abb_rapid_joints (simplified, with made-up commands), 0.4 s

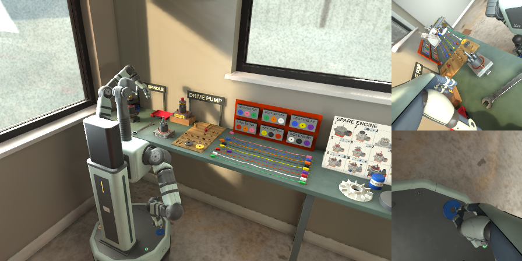R joints 140 139 -57 123 -41 66 -61, 59 -144 314, 1 58 -81, -3 -81 -59, 0, tips 27 66 79, 24 93 102, 5 34 53, -8 32 50. L joints 153 17 28 51 49 -101 -117, 478 207 994, 0 0 -100, -7 100 0, 81, tips 13 10 103, 18 -89 104, 3 -89 105, -11 -90 102. Torso joints 405. Base. Camera -927 -934 1638, 79 40 -46, 46 -89 2
T_ROB_R: MoveAbsJ [140.2,138.8,-57.4,122.9,-40.9,65.6,-60.9], v10, fine, tool0;
T_ROB_R: g_MoveTo 0.0;
T_ROB_R: Set_thumb [27.1,65.6,79.2];
T_ROB_R: Set_index [24.4,92.6,102.1];
T_ROB_R: Set_middle [4.6,34.2,53.4];
T_ROB_R: Set_ring [-8.5,31.6,49.6];
T_ROB_L: MoveAbsJ [153.5,17.2,28.0,50.9,49.0,-100.6,-117.0], v10, fine, tool0;
T_ROB_L: g_MoveTo 80.6;
T_ROB_L: Set_thumb [12.6,10.3,103.3];
T_ROB_L: Set_index [17.7,-89.0,104.3];
T_ROB_L: Set_middle [3.4,-89.5,105.3];
T_ROB_L: Set_ring [-10.6,-90.1,102.1];
Set_torso [405.2];
Set_base [0.0,0.0,0.0];

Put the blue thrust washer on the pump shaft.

T_ROB_R: MoveAbsJ [140.8,138.5,-59.3,124.4,-45.1,66.3,-63.9], v20, fine, tool0;
T_ROB_R: Set_thumb [27.8,65.9,79.8];
T_ROB_R: Set_index [24.2,92.3,101.6];
T_ROB_R: Set_middle [4.6,34.2,53.3];
T_ROB_R: Set_ring [-8.6,31.6,49.8];
T_ROB_L: MoveAbsJ [153.3,16.3,27.0,49.0,47.8,-102.4,-116.1], v20, fine, tool0;
Set_torso [391.2];
